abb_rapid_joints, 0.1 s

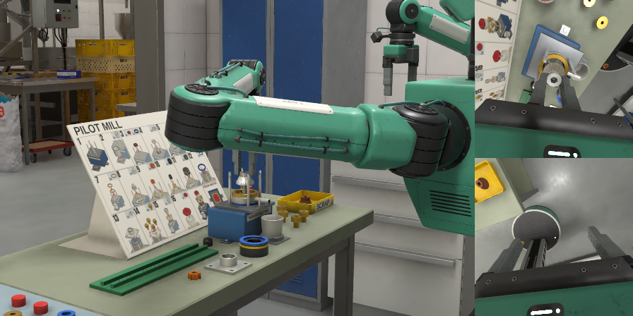R joints 123 60 -86 118 122 -110 65, 417 -284 304, 0 0 -100, 0 -100 0, 110. L joints 103 59 -89 120 103 -97 -4, 479 264 152, 0 -1 -100, -92 -40 0, 23. Torso joints 578. Camera -549 1366 440, 68 -71 -17, -72 -69 0
T_ROB_R: MoveAbsJ [123.2,60.2,-85.8,118.4,121.6,-109.9,64.5], vmax, fine, tool0;
T_ROB_R: g_MoveTo 110.0;
T_ROB_L: MoveAbsJ [103.4,58.7,-88.8,120.3,102.5,-97.0,-3.9], vmax, fine, tool0;
T_ROB_L: g_MoveTo 22.9;
Set_torso [577.9];

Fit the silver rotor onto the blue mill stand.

T_ROB_L: MoveAbsJ [103.4,58.8,-89.5,120.5,102.2,-96.3,-3.9], vmax, fine, tool0;
T_ROB_L: g_MoveTo 0.0;
